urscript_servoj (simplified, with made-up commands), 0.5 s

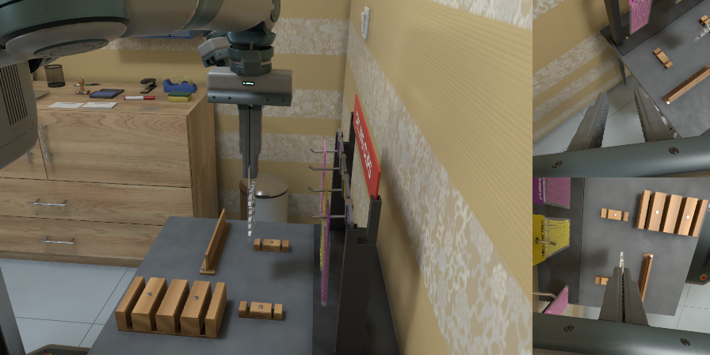R joints 108 18 -102 97 -73 82 -15, 584 -27 232, -1 0 -100, -100 0 1, 1. L joints 121 67 -114 133 83 -62 41, 543 278 250, 44 -23 -87, -46 -89 0, 40. Torso joints 688. Base. Camera 683 -709 540, -10 90 -42, 99 11 1
right: servoj([1.8926, 0.3227, -1.7789, 1.6926, -1.2729, 1.4377, -0.2534])
right: rq_move(253)
left: servoj([2.1156, 1.1666, -1.9858, 2.3219, 1.4460, -1.0841, 0.7201])
left: rq_move(176)
set_torso([0.688])
set_base([0.000, 0.000, 0.0000])

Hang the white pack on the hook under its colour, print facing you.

right: servoj([1.8331, 0.1700, -1.7877, 1.3016, -1.2799, 1.4732, -0.4811])
right: rq_move(255)
left: servoj([2.1143, 1.1660, -1.9863, 2.3243, 1.4431, -1.0828, 0.7230])
set_torso([0.689])
set_base([0.000, 0.000, -0.0001])
